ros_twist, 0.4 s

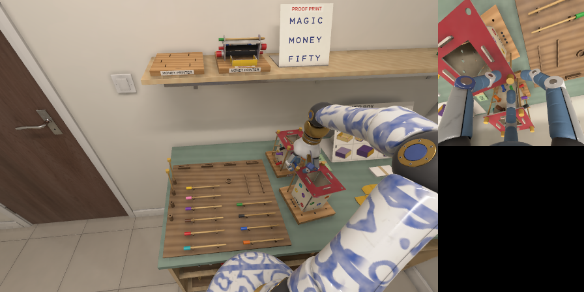R 498 -177 1000, 6 -3 -100, 71 71 2, 40, tips 0 -28 146, 24 14 147, -24 14 147. Base. Head -2 43. Camera 23 148 1563, 73 -2 -68, -3 -100 0

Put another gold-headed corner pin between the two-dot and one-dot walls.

twist: {linear: {x: 0.000, y: 0.172, z: 0.027}, angular: {x: 0.02, y: -0.01, z: 0.32}}
gripper: {position: 0.044}
thumb: {thumb_x: 0.000, thumb_y: 0.000, thumb_z: 0.000}
index: {index_x: 0.000, index_y: 0.000, index_z: 0.000}
middle: {middle_x: 0.000, middle_y: 0.000, middle_z: 0.000}
cmd_vel: {linear: {x: 0.000, y: 0.000}, angular: {z: 0.000}}
head: {pan: 0.00, tilt: 0.00}
